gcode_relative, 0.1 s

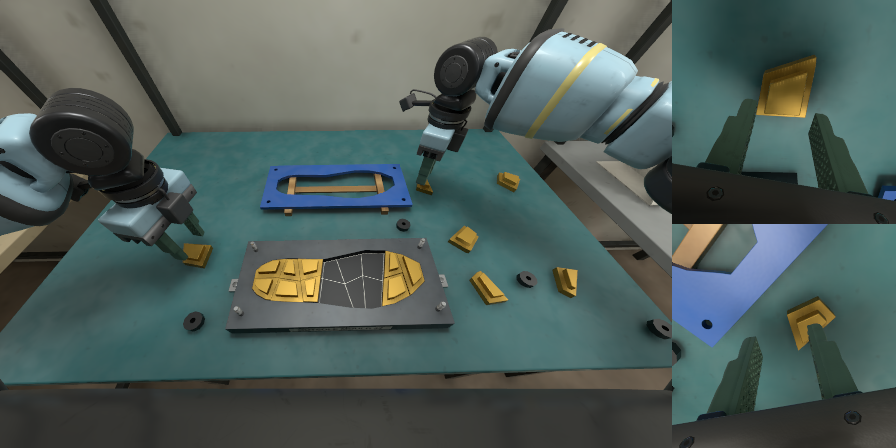R 621 -205 59, -2 0 -100, 85 -52 -1, 37. L 436 268 54, -1 1 -100, 98 -19 -1, 43. Base. Head 0 52. Camera 210 0 391, 62 0 -78, 0 -100 0

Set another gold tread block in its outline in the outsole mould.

T1 G91 G1 X3.2 Y-3.4 Z-0.8 A0.1 B0.0 C0.7 S37.4
